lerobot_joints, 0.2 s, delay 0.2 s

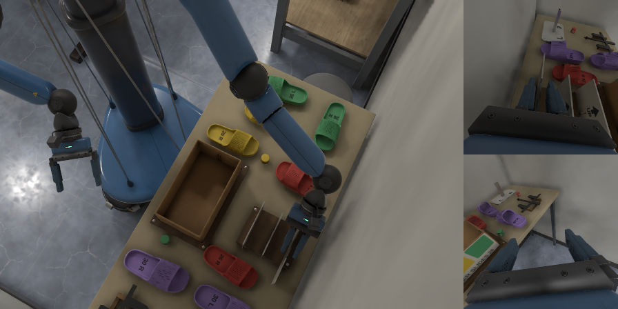R joints -43 -48 129 -63 -57 -97, 316 -224 145, 85 -22 -47, -26 -97 0, 94. L joints 17 34 45 57 -66 93, 708 232 104, 51 -64 -57, -78 -62 0, 25. Torso joints 745. Base. Camera 779 24 1367, -29 13 -95, 41 91 0
{"right_j1.pos": -42.6, "right_j2.pos": -48.2, "right_j3.pos": 128.7, "right_j4.pos": -62.6, "right_j5.pos": -56.8, "right_j6.pos": -97.0, "right_grip.pos": 100, "left_j1.pos": 17.3, "left_j2.pos": 34.2, "left_j3.pos": 44.7, "left_j4.pos": 56.7, "left_j5.pos": -66.3, "left_j6.pos": 92.6, "left_grip.pos": 26, "t1.pos": 744.6, "forward.pos": 0.0, "left.pos": 0.0, "turn_left.pos": 0.0}

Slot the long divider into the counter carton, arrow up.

{"right_j1.pos": -42.6, "right_j2.pos": -48.2, "right_j3.pos": 128.7, "right_j4.pos": -62.6, "right_j5.pos": -56.9, "right_j6.pos": -97.0, "right_grip.pos": 100, "left_j1.pos": 17.3, "left_j2.pos": 34.2, "left_j3.pos": 44.9, "left_j4.pos": 56.1, "left_j5.pos": -66.6, "left_j6.pos": 93.1, "left_grip.pos": 0, "t1.pos": 744.6, "forward.pos": -0.3, "left.pos": -0.1, "turn_left.pos": 0.0}
